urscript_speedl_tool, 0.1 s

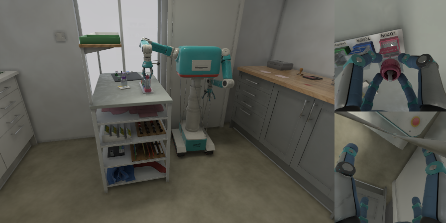R 521 776 2092, 0 100 -1, 8 1 100, 126, tips 0 -73 123, 72 0 123, 0 72 123, -72 0 123. L -152 372 1477, 0 100 0, 74 0 -67, 40, tips 0 27 123, 27 0 123, 0 -27 123, -27 0 123. Base. Camera 1356, 1 42 91, 100 -2 0

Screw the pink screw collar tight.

speedl(in_tool([0.000, 0.000, 0.000, 0.00, 0.00, 0.00]), a=5) # right
rq_move(0) # right
set_thumb([0.000, 0.000, 0.000]) # right
set_index([0.000, 0.000, 0.000]) # right
set_middle([0.000, 0.000, 0.000]) # right
set_ring([0.000, 0.000, 0.000]) # right
speedl(in_tool([0.000, 0.000, 0.000, -0.04, 0.01, -1.96]), a=5) # left
rq_move(177) # left
set_thumb([0.000, -0.025, 0.000]) # left
set_index([-0.017, 0.000, 0.000]) # left
set_middle([0.000, 0.014, 0.001]) # left
set_ring([0.013, 0.000, 0.000]) # left
set_base([0.000, 0.000, 0.00])
